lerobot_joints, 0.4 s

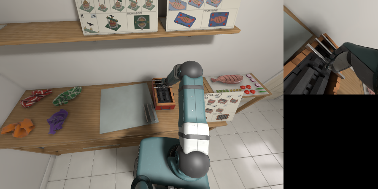R joints -3 59 91 -6 -7, 691 48 144, 1 -8 -100, 99 16 -1, 4, tips 15 36 124, 22 55 126, 4 56 125. Torso joints 852. Base. Head 7 55. Camera 12 182 953, 57 7 -82, 12 -99 0
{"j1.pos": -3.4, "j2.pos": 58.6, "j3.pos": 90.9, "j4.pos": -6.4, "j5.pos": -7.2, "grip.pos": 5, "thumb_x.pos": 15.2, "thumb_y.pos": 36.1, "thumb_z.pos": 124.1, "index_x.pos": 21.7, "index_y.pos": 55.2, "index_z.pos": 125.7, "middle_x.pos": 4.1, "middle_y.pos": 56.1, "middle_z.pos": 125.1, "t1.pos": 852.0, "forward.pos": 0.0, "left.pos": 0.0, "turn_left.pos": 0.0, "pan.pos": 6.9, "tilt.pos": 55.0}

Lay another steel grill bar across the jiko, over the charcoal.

{"j1.pos": -3.4, "j2.pos": 59.3, "j3.pos": 90.6, "j4.pos": -6.8, "j5.pos": -7.2, "grip.pos": 0, "thumb_x.pos": 16.8, "thumb_y.pos": 47.5, "thumb_z.pos": 119.8, "index_x.pos": 20.5, "index_y.pos": 47.3, "index_z.pos": 122.8, "middle_x.pos": 4.3, "middle_y.pos": 52.3, "middle_z.pos": 123.2, "t1.pos": 852.0, "forward.pos": 0.0, "left.pos": 0.0, "turn_left.pos": 0.0, "pan.pos": 6.9, "tilt.pos": 55.0}
